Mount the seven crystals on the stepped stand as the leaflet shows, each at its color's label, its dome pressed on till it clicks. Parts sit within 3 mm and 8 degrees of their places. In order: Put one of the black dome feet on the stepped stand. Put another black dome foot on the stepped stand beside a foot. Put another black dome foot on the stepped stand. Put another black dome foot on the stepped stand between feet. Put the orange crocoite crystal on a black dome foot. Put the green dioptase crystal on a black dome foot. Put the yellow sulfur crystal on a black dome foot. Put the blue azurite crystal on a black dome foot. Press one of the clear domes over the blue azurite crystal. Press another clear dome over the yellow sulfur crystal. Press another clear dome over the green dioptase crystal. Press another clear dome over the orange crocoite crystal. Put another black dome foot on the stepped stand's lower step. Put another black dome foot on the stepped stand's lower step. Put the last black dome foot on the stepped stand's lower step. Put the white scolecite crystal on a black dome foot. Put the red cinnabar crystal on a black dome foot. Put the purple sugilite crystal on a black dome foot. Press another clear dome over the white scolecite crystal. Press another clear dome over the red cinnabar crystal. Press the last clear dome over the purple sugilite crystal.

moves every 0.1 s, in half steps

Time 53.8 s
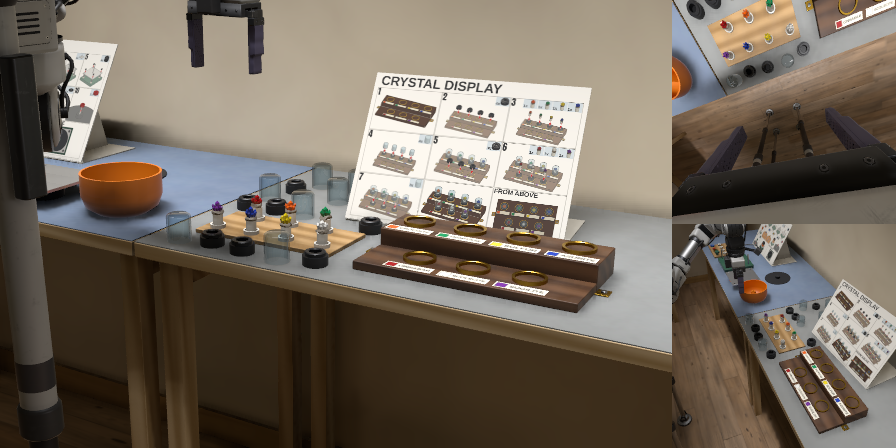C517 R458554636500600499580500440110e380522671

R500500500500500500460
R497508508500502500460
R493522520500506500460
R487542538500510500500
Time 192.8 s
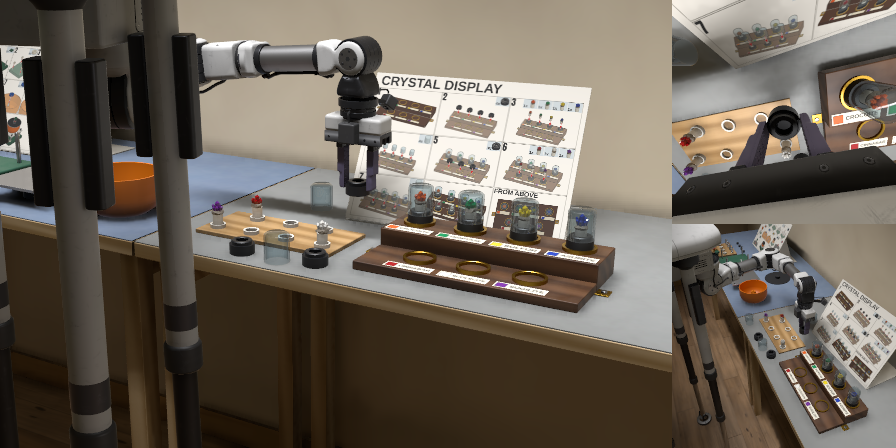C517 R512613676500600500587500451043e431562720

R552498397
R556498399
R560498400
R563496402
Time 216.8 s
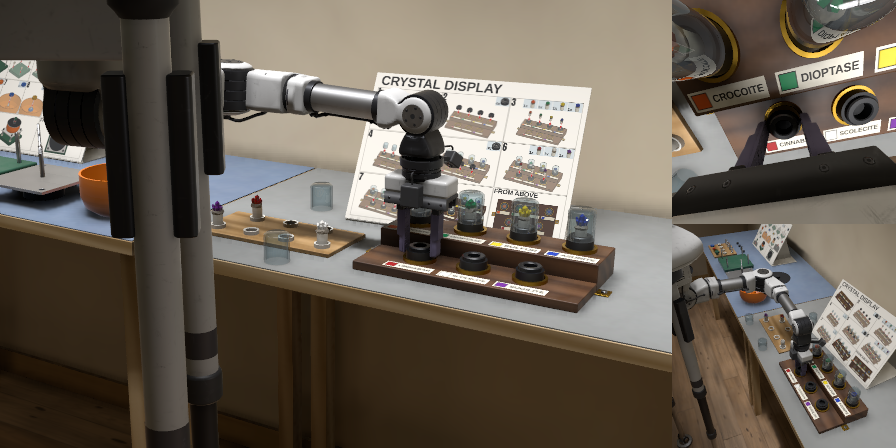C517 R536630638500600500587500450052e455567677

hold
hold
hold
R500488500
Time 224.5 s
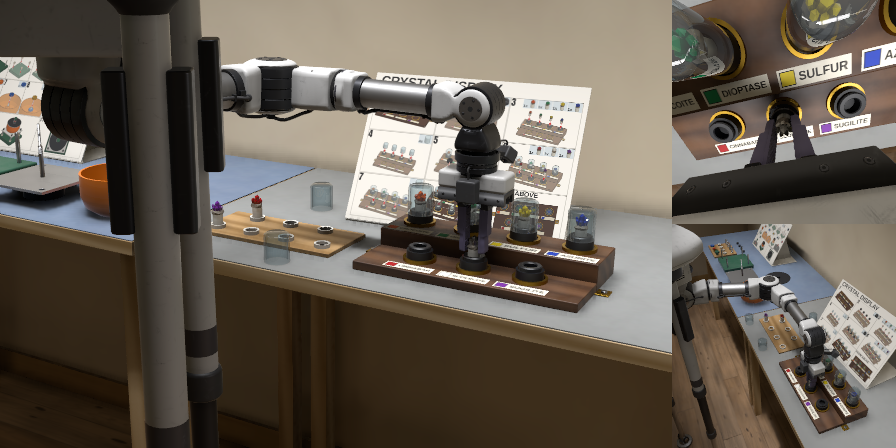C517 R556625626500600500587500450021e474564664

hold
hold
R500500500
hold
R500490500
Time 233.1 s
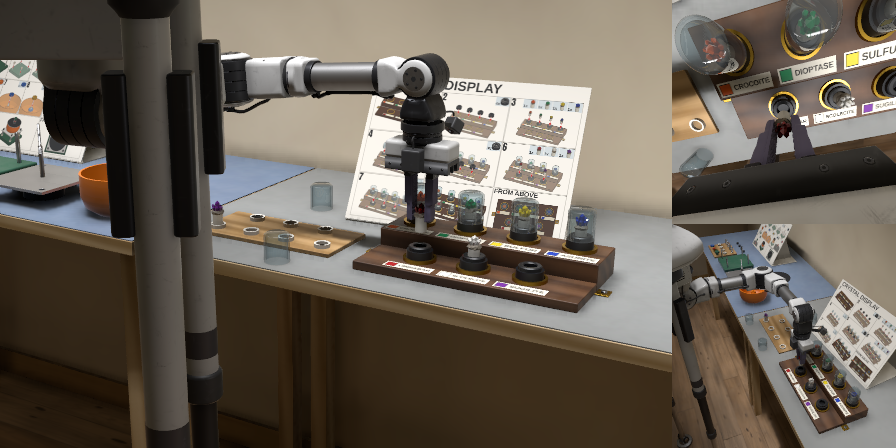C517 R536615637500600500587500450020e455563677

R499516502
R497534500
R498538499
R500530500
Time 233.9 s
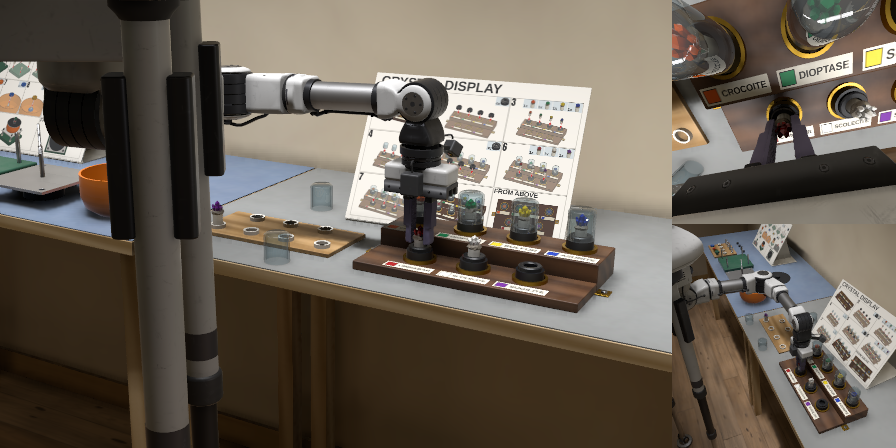C517 R536625638500600500587500450021e454569677

hold
hold
R500502500500500500521
hold
hold
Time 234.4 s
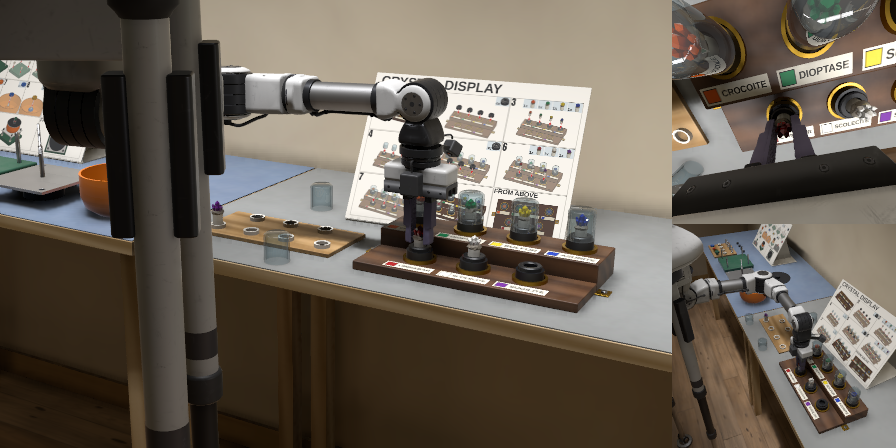C517 R535625638500600500587500450021e454569677

hold
hold
hold
R500496500
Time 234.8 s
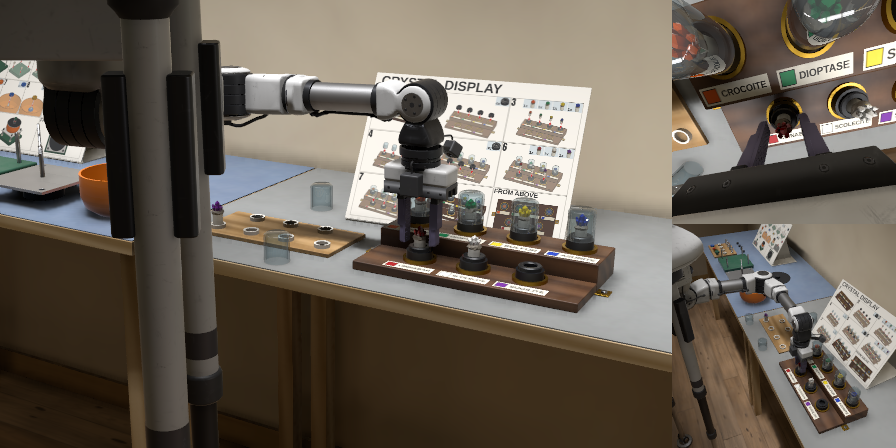C517 R535625638500600500587500450041e454569677

R500480500
R500460500
R497434500
R491416506
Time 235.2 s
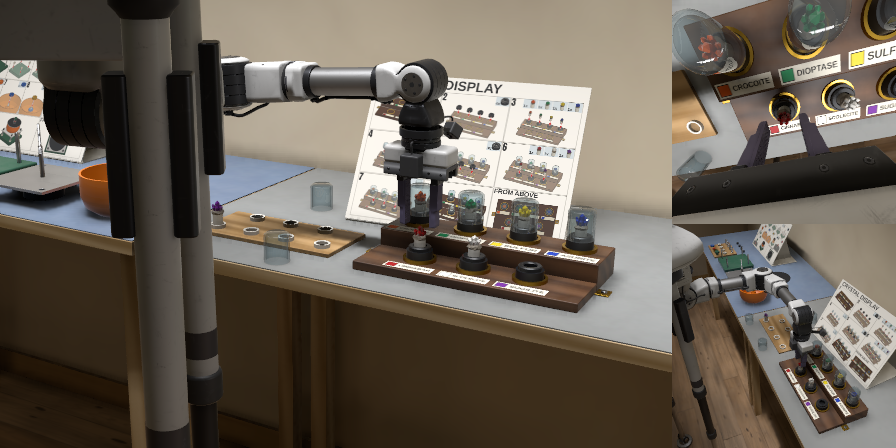C517 R535615638500600500587500450041e454565677

R479402514
R465402526e469436512
R445422544e440436520
R428446556e419454524
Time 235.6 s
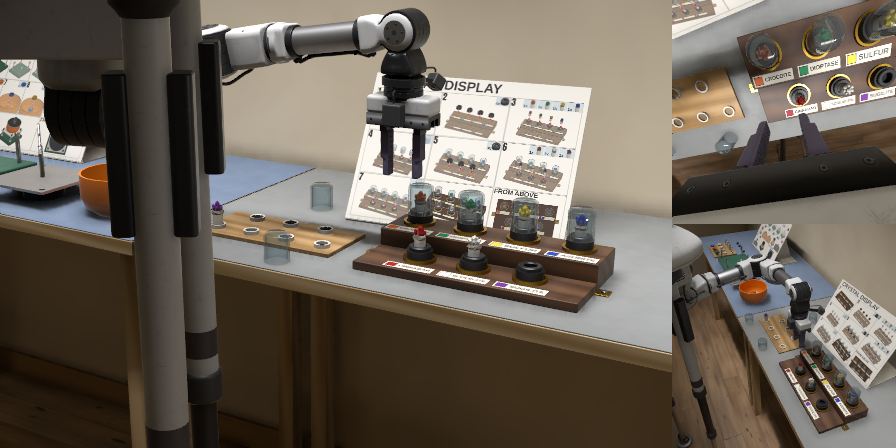C517 R526597645501600500587500450041e447553680

R416476565
R412500567
R410516567500500503500
R408522566
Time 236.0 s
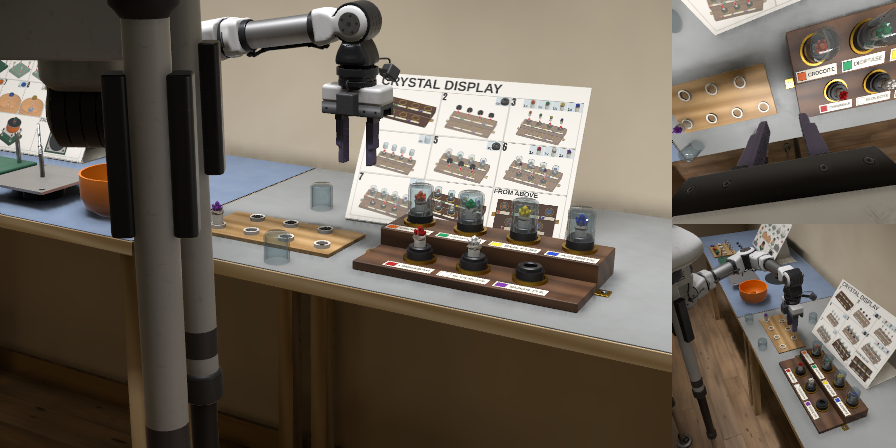C517 R508597659500600500587500450041e426552685

R408522563
R406522559e385490496
R402522557e384484488
R400522553
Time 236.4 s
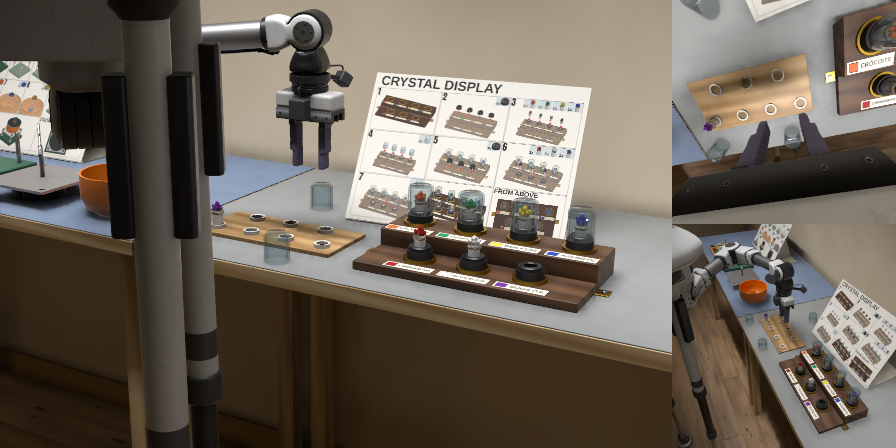C517 R490601670500600500587500450041e402552685

R400522550
R398524546
R398522543
R396522542
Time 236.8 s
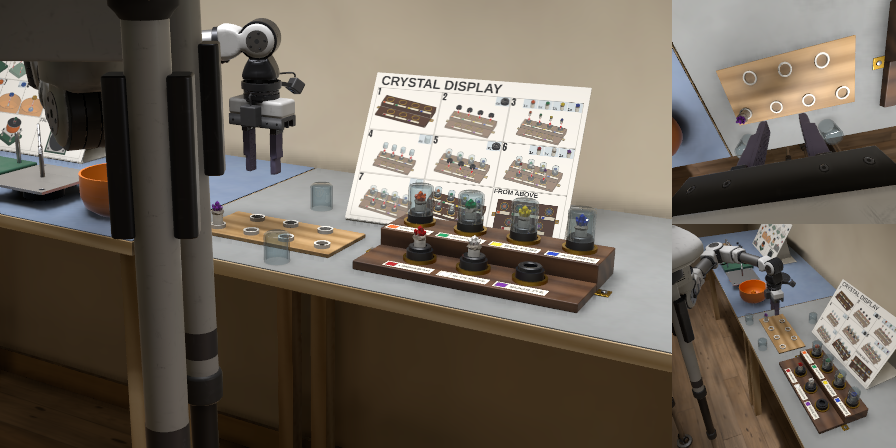C517 R466606680501600500587499450041e379556679

R400524540
R408526536
R427530530
R446534522
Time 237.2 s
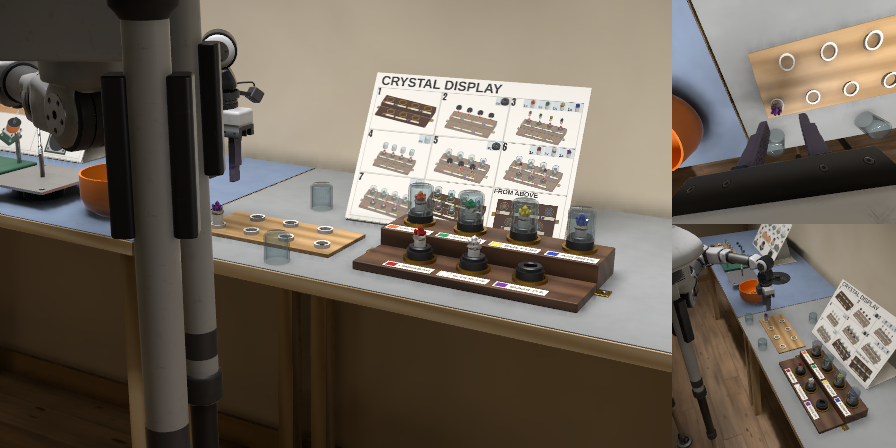C517 R449612687501600500587499450041e362560669

R472532511
R490526503
R500518500
R500510500
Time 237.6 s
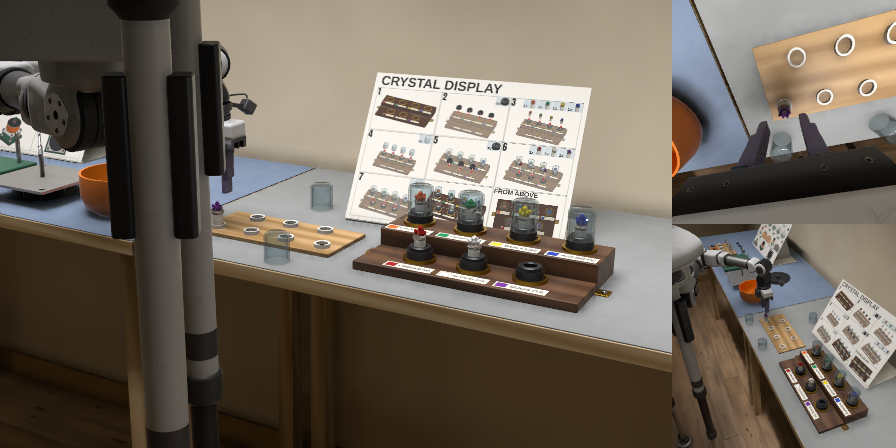C517 R446617688500600500587500450041e359563667

R500504500
hold
hold
R503522500
R503544500
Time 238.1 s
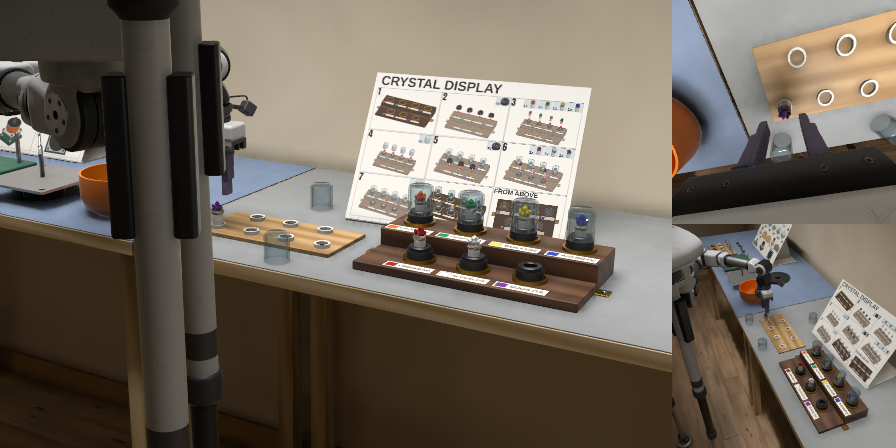C517 R446618688500600500587500450041e359564667

R502550501e503530500
R500544500e500530497
R500532500
R500520500
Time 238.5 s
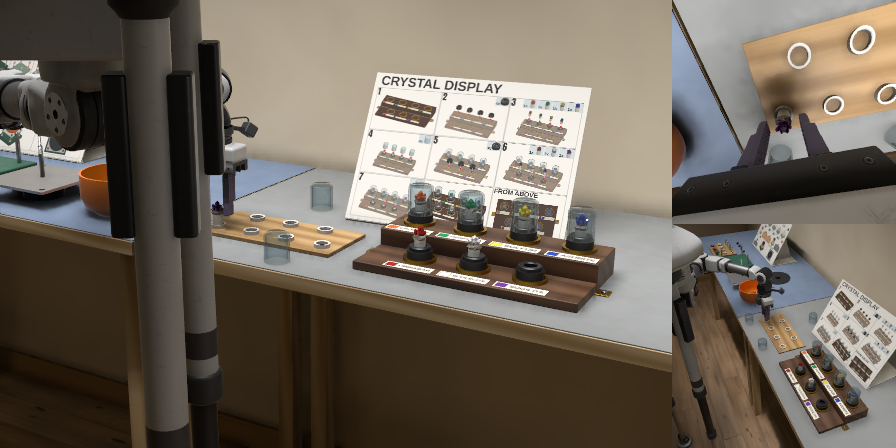C517 R447628688500600500587500450041e359569667

hold
R500502500
hold
hold
R500500500500500500476
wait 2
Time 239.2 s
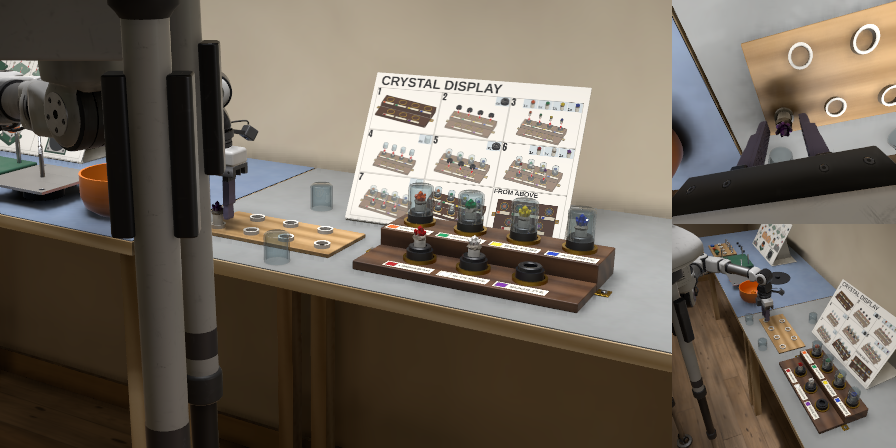C517 R447629688500600500587500450041e359570666

hold
hold
hold
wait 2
R500490500500500500495
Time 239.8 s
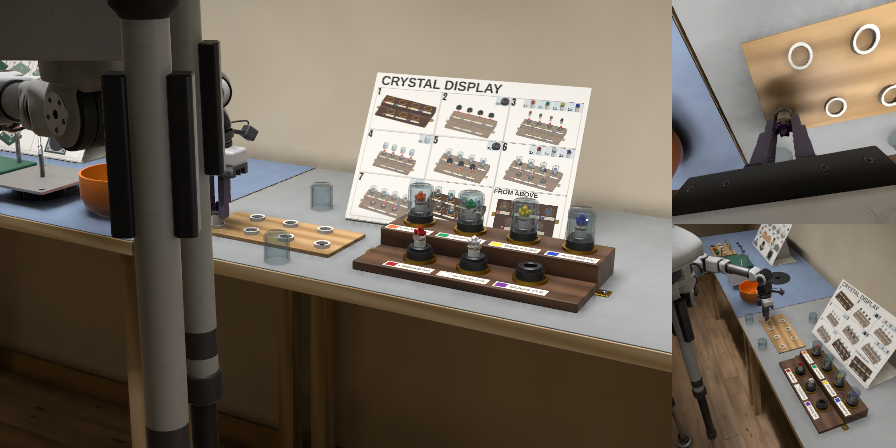C517 R447629688500600500587500450021e359570666

R500472500
R513452492
R534440481
R558446466
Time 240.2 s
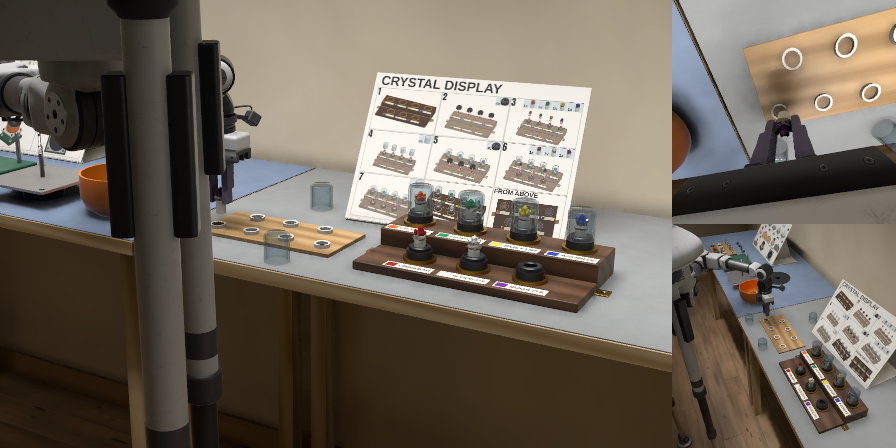C517 R450621686500600500587500450021e361565669

R579460454
R592476447
R596484445
R598490443e599500544
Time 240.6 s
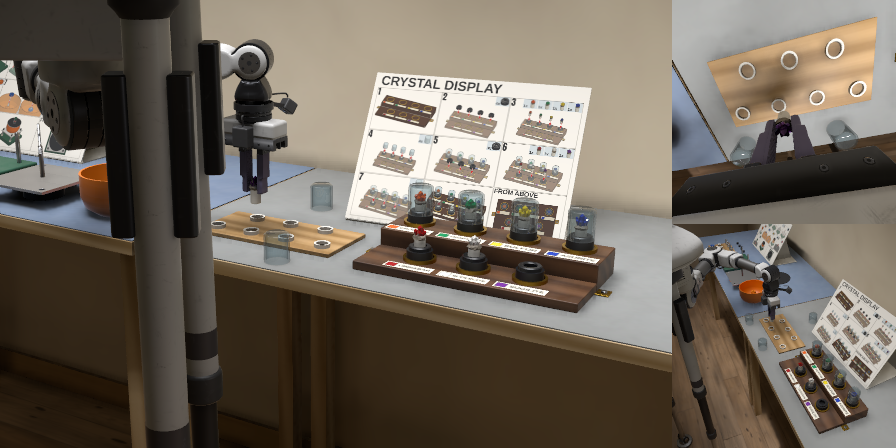C517 R468614676500600500587501450021e378561678

R598490443
R599490444
R598490446
R596490445
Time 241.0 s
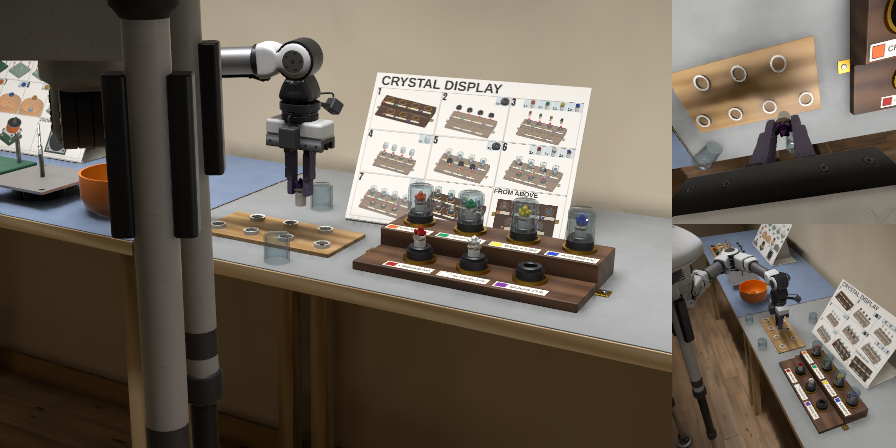C517 R486612666499600500587501450021e401559685

R596490445
R598488443
R598490443
R596490445
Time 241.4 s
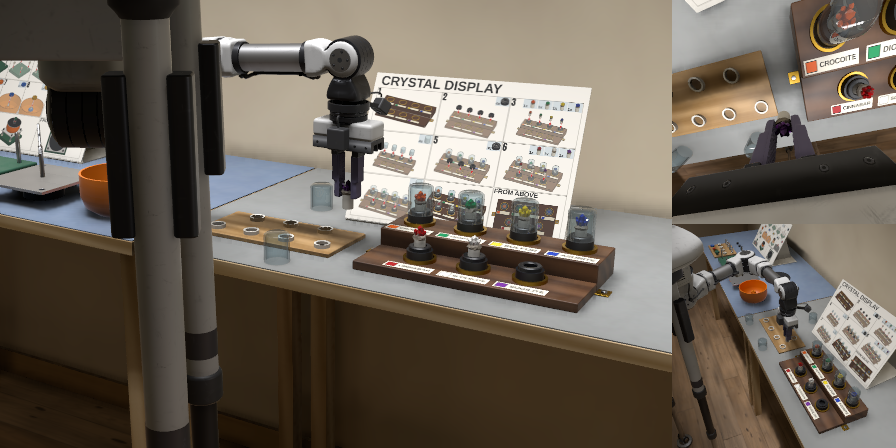C517 R506610654499600500587501450021e426557685

R596490445
R598488443500500497500e606498472
R598488443
R596490445
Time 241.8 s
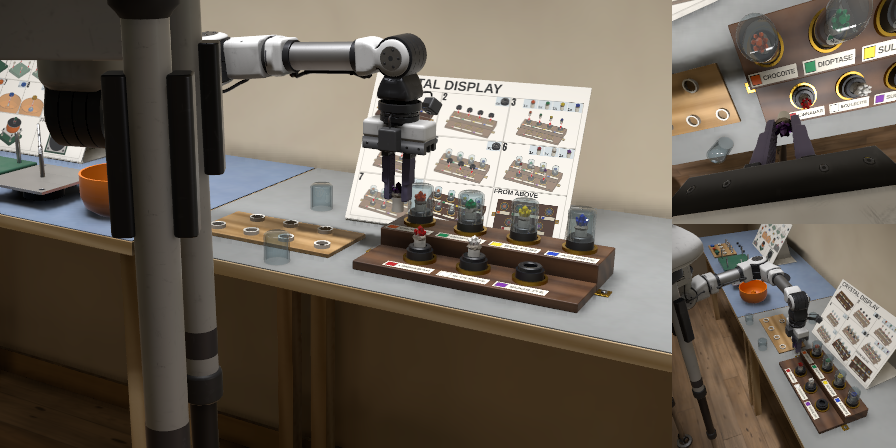C517 R527608642500600500587500450021e448555679

R596490445
R596490445
R596488445
R598488446
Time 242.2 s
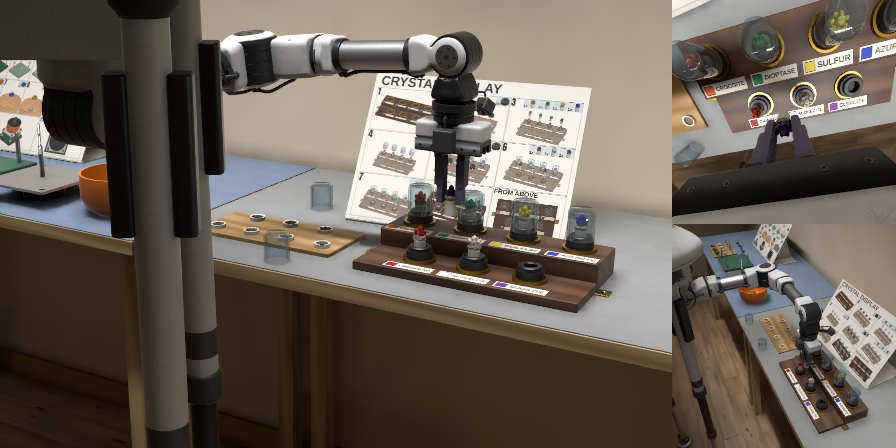C517 R549606629499600500587501450021e469553668

R599490444
R596498445
R591506448498500499500
R576522459
